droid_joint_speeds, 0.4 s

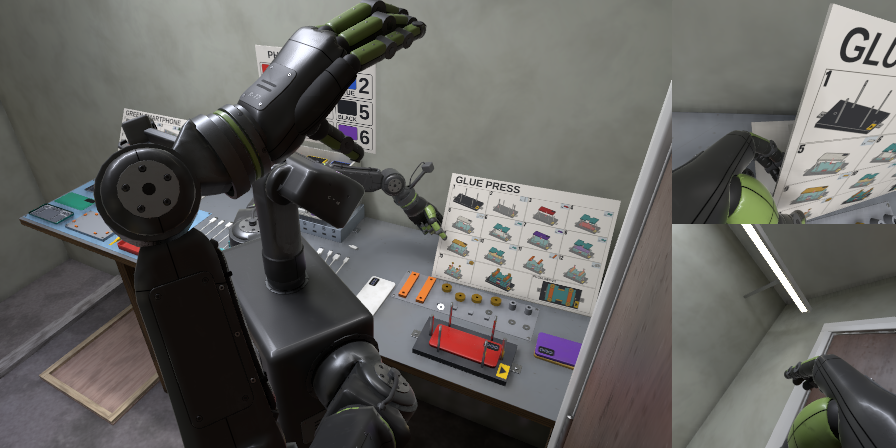R joints 51 140 51 91 -55 73 -140, 56 -197 771, 91 15 -39, 39 4 92, 96, tips 15 -12 123, 21 106 124, 4 106 125, -13 107 122, -28 104 102. L joints 87 59 -100 80 102 -39 77, 607 287 112, 14 -80 -58, -71 -49 50, 39, tips 15 -18 124, 23 -73 126, 6 -71 126, -10 -40 66, -22 -39 60. Torso joints 444. Base. Camera -182 -570 920, 38 74 -55, 87 -48 -4

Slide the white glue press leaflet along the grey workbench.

[0.00, 0.00, 0.00, 0.00, 0.00, 0.00, 0.00, 0.00, 0.000, 0.000, 0.000, 0.000, 0.000, 0.000, 0.000, 0.000, 0.000, 0.000, 0.000, 0.000, 0.000, 0.000, 0.000, 0.00, 0.00, 0.00, -0.01, 0.00, 0.00, -0.01, 0.76, 0.000, -0.014, 0.000, 0.000, 0.019, 0.000, 0.000, 0.018, 0.000, 0.000, 0.000, 0.000, 0.000, 0.000, 0.000, 0.000, 0.000, 0.000, 0.000]
